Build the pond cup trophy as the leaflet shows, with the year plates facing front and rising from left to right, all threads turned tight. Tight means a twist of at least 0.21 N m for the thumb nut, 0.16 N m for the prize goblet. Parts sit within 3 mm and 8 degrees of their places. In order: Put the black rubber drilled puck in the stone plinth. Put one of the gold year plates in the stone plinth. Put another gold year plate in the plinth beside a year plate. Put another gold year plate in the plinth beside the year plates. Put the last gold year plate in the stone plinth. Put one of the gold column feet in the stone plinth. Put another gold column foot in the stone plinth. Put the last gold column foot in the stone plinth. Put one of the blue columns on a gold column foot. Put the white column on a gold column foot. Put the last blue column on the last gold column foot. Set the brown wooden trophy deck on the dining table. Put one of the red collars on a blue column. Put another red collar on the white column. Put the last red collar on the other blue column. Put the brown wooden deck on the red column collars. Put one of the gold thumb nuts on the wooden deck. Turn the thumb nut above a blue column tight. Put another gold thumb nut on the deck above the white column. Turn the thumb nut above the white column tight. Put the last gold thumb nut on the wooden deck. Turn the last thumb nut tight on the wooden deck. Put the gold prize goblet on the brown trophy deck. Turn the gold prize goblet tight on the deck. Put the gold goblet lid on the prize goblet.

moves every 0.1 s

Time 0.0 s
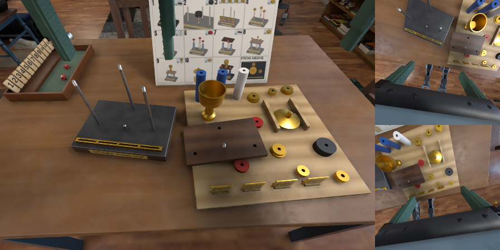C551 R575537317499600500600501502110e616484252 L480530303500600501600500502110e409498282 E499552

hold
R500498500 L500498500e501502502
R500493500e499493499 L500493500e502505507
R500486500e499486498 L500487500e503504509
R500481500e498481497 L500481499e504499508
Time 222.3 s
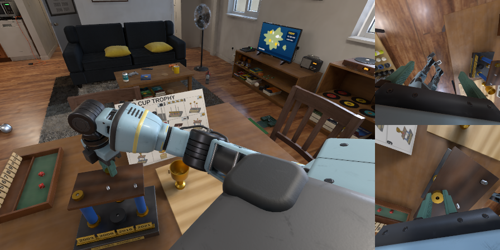C536 R438620348500600500577500436026e512583336 L413555224499600500508500600110e386523156 E454537

R499499499500555500500
R499499499500551500513
R499499499500533500500
hold
R500501500500502500500
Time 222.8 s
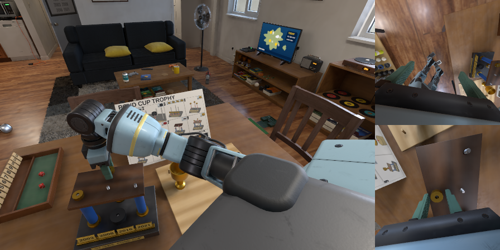C536 R437620348500600500527500404039e510586333 L413555224499600500508500600110e386523156 E454537

R501501501500496500500
R501500501500477500500
R500499500500456500500e504490509
R500500500500446500500
R500500500500445500500
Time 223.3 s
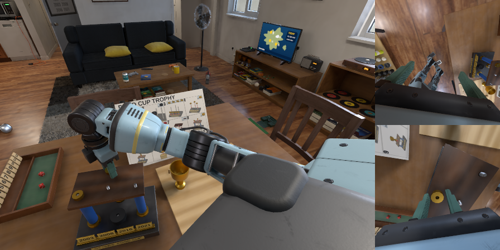C536 R438620348500600500573500432039e512583336 L413555224499600500508500600110e386523156 E454537

R500500500499445500500
R500500500499444500500
R500500500500444500500e504489507
R500500500500445500500
R500499500500445500500
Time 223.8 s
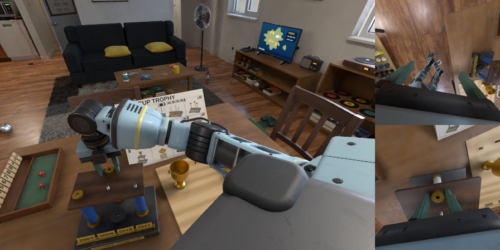C536 R438620348500600500593500537039e513578339 L413555224499600500508500600110e386523156 E454537

R500500500499444500500
R500500500499444500500
R500500500500445500500
R500500500500445500500
R500499500500444500500e502490504
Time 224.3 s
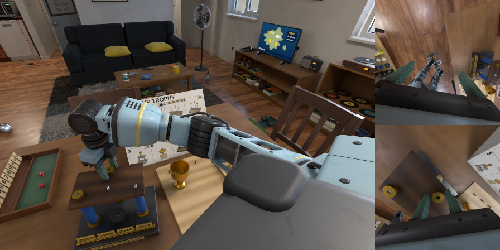C536 R438620347500600499515501599039e514575341 L413555224499600500508500600110e386523156 E454537

R500500500500444500500
R500500500500445500500
R500501500500445500500
R500500500500444500500
R500499500500444500500
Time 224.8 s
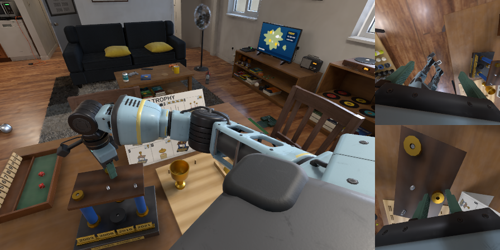C536 R438621348500600500422500563039e514571342 L413555224499600500508500600110e386523156 E454537

R500499500499445500500e501491503
R500500500499445500500
R500500501500444500500
R500500500500444500500
R500500500500445500500
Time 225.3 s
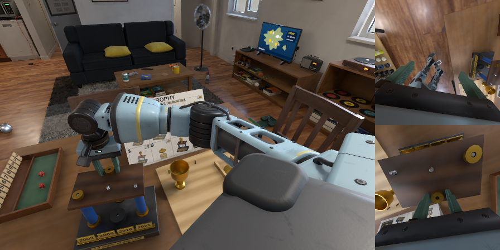C536 R438621348500600499406500465039e515568343 L413555224499600500508500600110e386523156 E454537

R500500500500445501500
R500500500500444501500e502493503
R500500500500444500500
R500499500500448500476
R500500500500468500500
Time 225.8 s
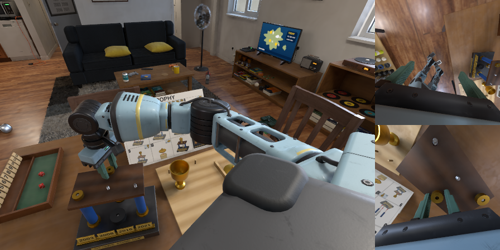C536 R438620348500600500476500403028e515565344 L413555224499600500508500600110e386523156 E454537

R500500500500489500500
hold
hold
hold
R500500500500522500500
R500500500500545500500
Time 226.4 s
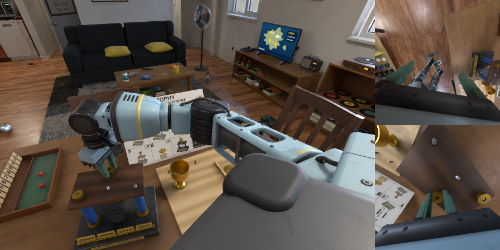C536 R438620348500600500458500409026e515565344 L413555224499600500508500600110e386523156 E454537

R500500500500555500500
R500500499500556500500e500502499
R500500500500556500500
R500500500500555500500
R500500500500555500500
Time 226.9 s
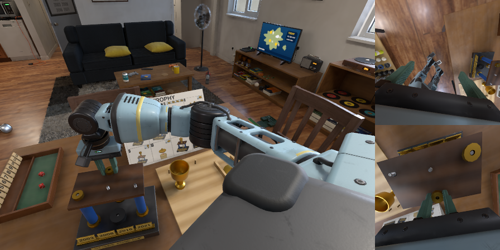C536 R438621348500600500401500489026e515568343 L413555224499600500508500600110e386523156 E454537

R500500500500556500500
R500500500500556500500e500504499
R500500500500555500500
R500500500500555500500
R500500500500556500500
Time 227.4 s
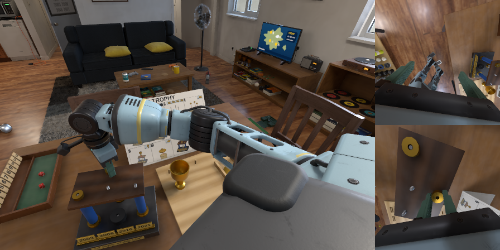C536 R438621348500600499440500580026e515571342 L413555224499600500508500600110e386523156 E454537

R500500500500556500500
R500500499500555500500e499504498
R500500499500555500500
R500500499500556500500
R500500499500556500500
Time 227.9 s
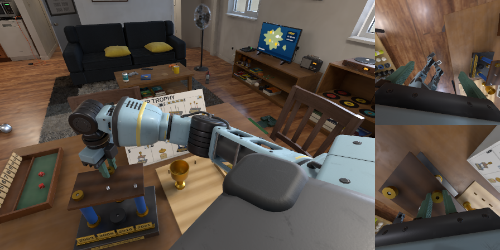C536 R437621348499600499538501592026e514574341 L413556224499600500508500600110e386523156 E454537

R500500499500555500500
R500500499500555499500e498506497
R500500499500556499500
R500500499500556500500
R500500499500555500500
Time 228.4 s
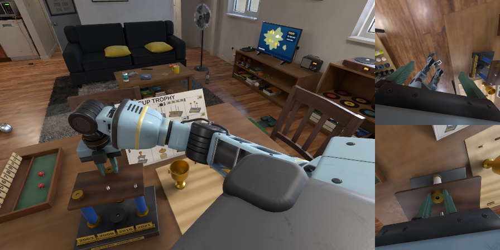C536 R438620348499600500599501514026e513579339 L413555224499600500508500600110e386523156 E454537

R500500499500555500500e498507495
R500500499500555500500
R500500499500556500500
R500500499500556500500
R500500499500555500500e496508494
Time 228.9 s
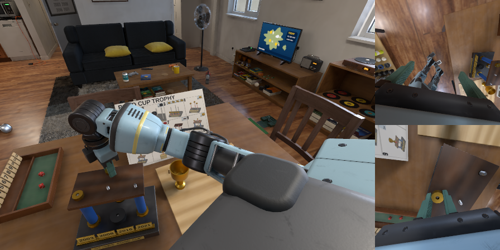C536 R438621348499600500563500422026e512584335 L413555224499600500508500600110e386523156 E454537

R499500499500551500513
R499500499500533500500
hold
hold
R501500500500496500500
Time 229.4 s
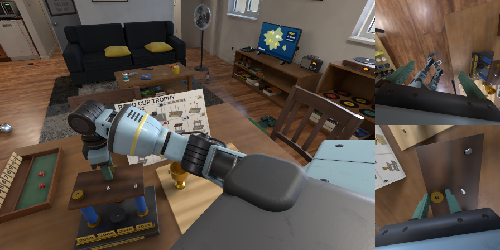C536 R437621348499600500529500404039e511586334 L413555224499600500508500600110e386523156 E454537

R500500500500477500500
R500500500500456500500
R500500501500446500500
R500500501500445500500e504488509
R500499500500445500500
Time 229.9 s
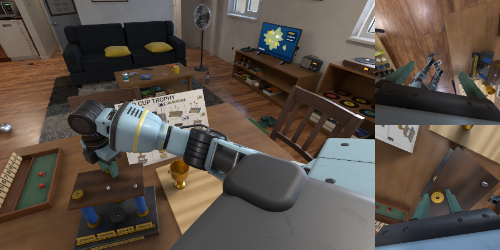C536 R437621348500600500591500458039e512582336 L413555224499600500508500600110e386523156 E454537

R501500500500445500500
R500500500500444500500
R500500500499444500500
R500499500499445500500
R500500500500445500500e502490505
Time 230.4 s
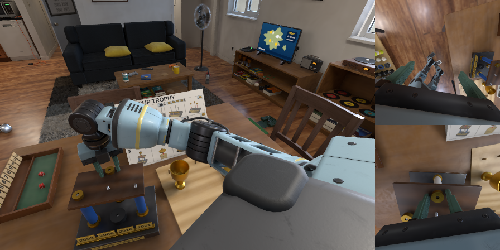C536 R438621348500600499583501556039e514578339 L413555224499600500508500600110e386523156 E454537

R500500500500444500500
R500500500500444500500
R500500500500445500500
R500499500500445500500
R500500500500444500500
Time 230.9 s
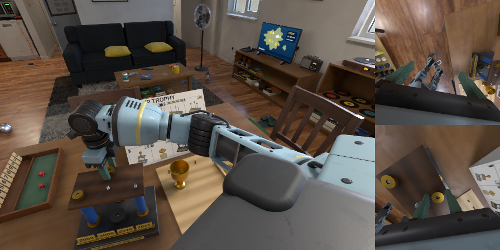C536 R437621348500600500504500600039e514574341 L413555224499600500508500600110e386523156 E454537

R500500500500444500500e501491504
R500500501500445500500
R500500500500445500500
R500500500500444500500
R500500500500444500500
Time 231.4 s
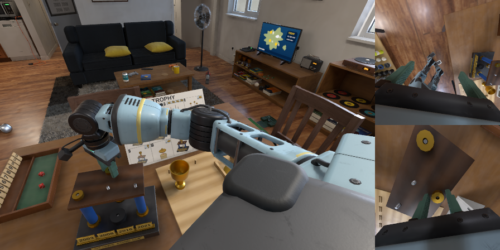C536 R438621348500600500416500554039e515570343 L413555224499600500508500600110e386523156 E454537

R500500500500445500500
R500500500500445500500e500492502
R500500500500444500500
R500499500500444500500
R500500500499445500500
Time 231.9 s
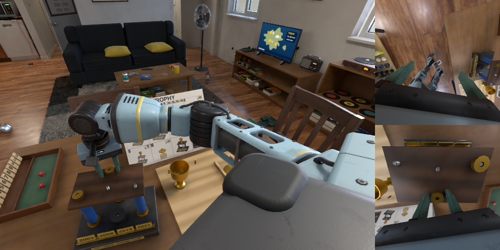C536 R437621348500600500416500446039e515567343 L413556224499600500508500600110e386523156 E454537

R500500500500445500500
R500500500500444500500
R500500500500448500476e500494502
R500500500500468500500
R500500500500488500500
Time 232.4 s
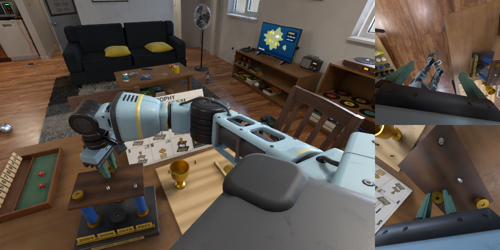C536 R438621348500600500480500402027e515565344 L413555224499600500508500600110e386523156 E454537

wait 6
R499499499
hold
hold
R500499499500523500500
R500499499500546500500
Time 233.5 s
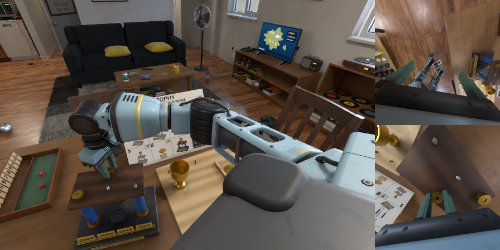C536 R438621348500600500459500409026e515565344 L413555224499600500508500600110e386523156 E454537

R500499499500555500500
R500499499500556500500e500503499
R500499499500556500500
R500499499500556500500
R500499499500556500500
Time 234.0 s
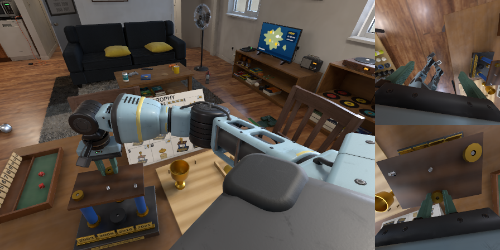C536 R438621348500600499401500488026e515568343 L413555224499600500508500600110e386523156 E454537

R500499499500556500500e500503499
R500499499500556500500
R500499499500556500500
R500499499500556500500
R500499499500556500500
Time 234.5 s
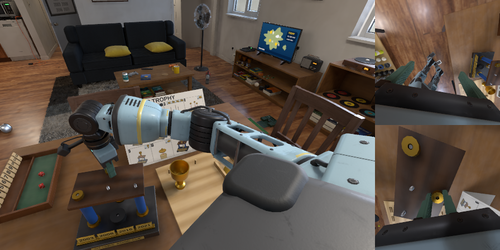C536 R438621348500600499439500579026e515571342 L413555224499600500508500600110e386523156 E454537

R500499499500556500500e499504498
R500499499500556500500
R500499499500556500500
R500499499500556499500
R500499499500556499500
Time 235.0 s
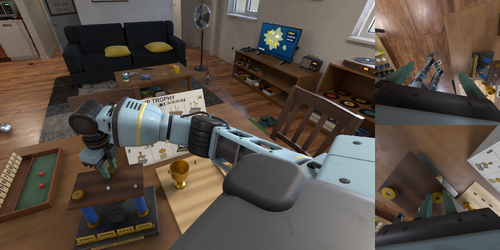C536 R437621348500600499538501593026e514575341 L413556224499600500508500600110e386523156 E454537

R500499499500556500500e499505498
R500499499500555500500
R500499499500555500500
R500499499500556500500
R500499498500556500500
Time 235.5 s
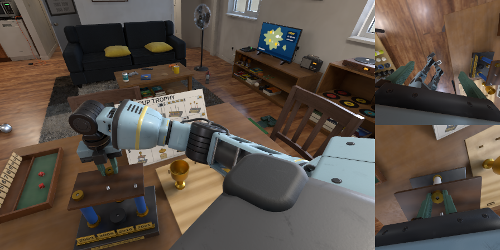C536 R437621348499600499599501514026e514578339 L413555224499600500508500600110e386523156 E454537

R500499498500556499500
R500499498500555499500e497506496
R500499499500555500500
R500499499500556500500
R500499499500556500500
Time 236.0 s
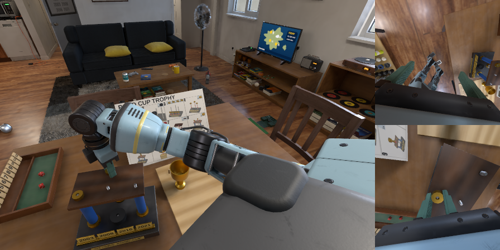C536 R438621348499600499571500429026e512583336 L413555224499600500508500600110e386523156 E454537

R499499499500552500513
R499499499500533500500
R500499499
hold
R500501500500496499500
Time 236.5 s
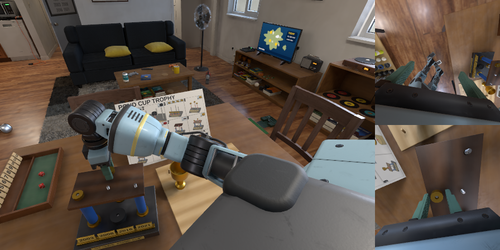C536 R437621348499600499529500404039e511586334 L413555224499600500508500600110e386523156 E454537

R500500500500478500500e502493505
R500500500500458500500
R501499501500449500500
R500500500500447500500
R500500500500447500500
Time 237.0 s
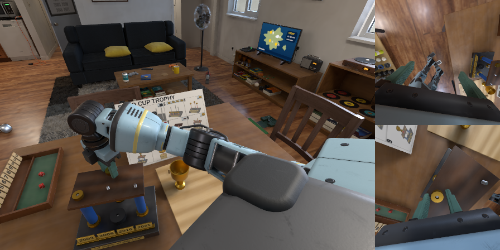C536 R437621347500600500589500454039e512582336 L413556224499600500508500600110e386523156 E454537

R500500500500447500500e503490507
R500499500499447500500
R500500500499447500500
R500500500500447500500
R500500500500448500500
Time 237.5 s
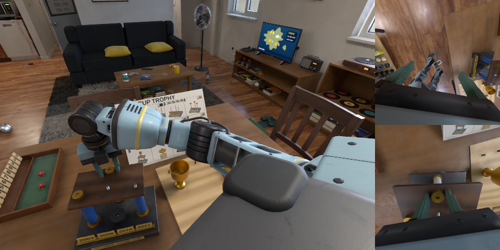C536 R437621347500600500587500549039e513578339 L413555224499600500508500600110e386523156 E454537

R500499500500448500500
R500500500500447500500e502490505
R500500500500447500500
R500499501500447500500
R500500500499447500500
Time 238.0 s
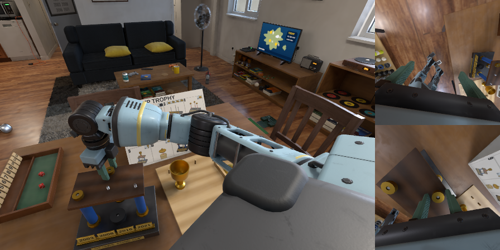C536 R437621347500600500507500600039e514574341 L413555224499600500508500600110e386523156 E454537

R500500500499447500500
R500500500500447500500
R500500500500447500500
R500500500500447500500e501492503
R500500500500447500500
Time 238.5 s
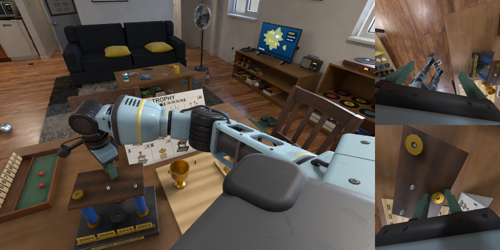C536 R438621348500600499421500561039e515570342 L413555224499600500508500600110e386523156 E454537

R500499500500447500500
R500500500500447500500
R500500500500447501500
R500500500500447500500
R500500500500447500500e500492502
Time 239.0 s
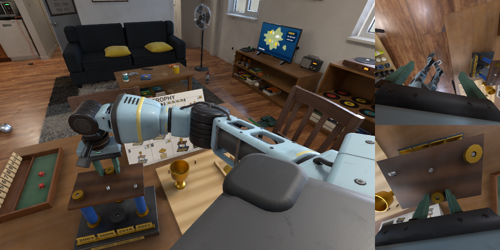C536 R438621347500600500403500477039e515568343 L413555224499600500508500600110e386523156 E454537

R500500500500451500476
R500500501500469500500
R500500500
hold
hold
hold
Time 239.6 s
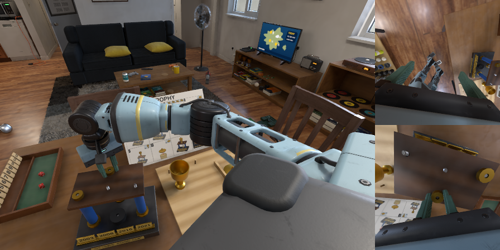C536 R438621348500600500424500435028e515566344 L413555224499600500508500600110e386523156 E454537

R500500499500521500500
R500500499500542501500
R500500499500551501500
R500500500500552500500
R500500500499552500500e499502499
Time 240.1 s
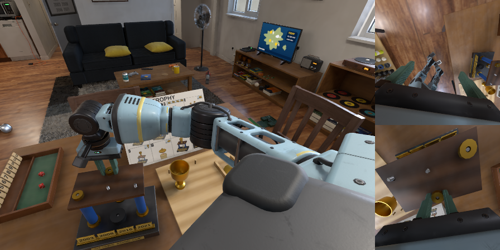C536 R438621347500600500400500498028e515569343 L413555224499600500508500600110e386523156 E454537

R500500500500552500500
R500500500500551500500
R500500500500551500500
R501500499500552500500
R501500499500552500500
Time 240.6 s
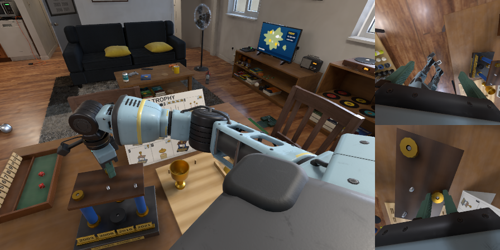C536 R437621348499600500441500581028e515571342 L413555224499600500508500600110e386523156 E454537

R501500499500551500500e499504499
R501500499500551500500
R501500499500552500500
R500500499500552500500
R500500499500552500500
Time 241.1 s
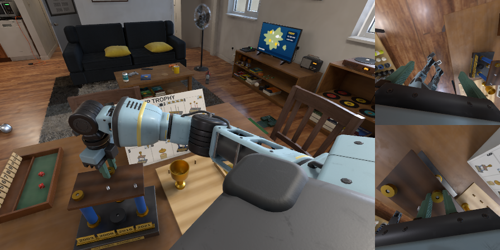C536 R438621348500600500533500594026e514574341 L413555224499600500508500600110e386523156 E454537

R500500499500550500500e499504498
R500500499500544500500
R500500499500538500500
R500500499500535500500
R500500499500533500500
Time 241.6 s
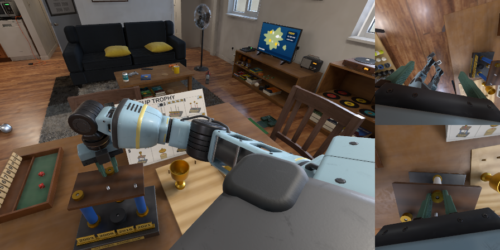C536 R438621348500600500590500543026e514577339 L413555224499600500508500600110e386523156 E454537

R500500499500526500500
R500500500500499500500
hold
hold
hold
hold
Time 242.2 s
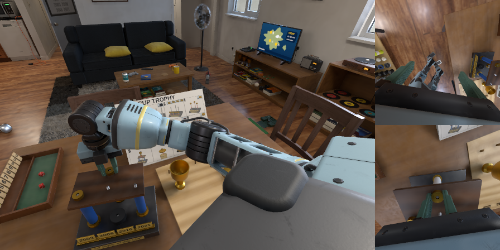C536 R438621348500600500595500532026e513578339 L413555224499600500508500600110e386523156 E454537

R500500500500507500500
R501500500500513500500
R501500500500511500500
hold
hold
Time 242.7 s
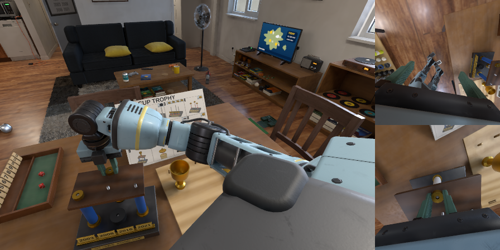C536 R438621348500600500598500521026e514579339 L413555224499600500508500600110e386523156 E454537

R501500500500501500515
R501499500
R500496500
R500492500
R499490500
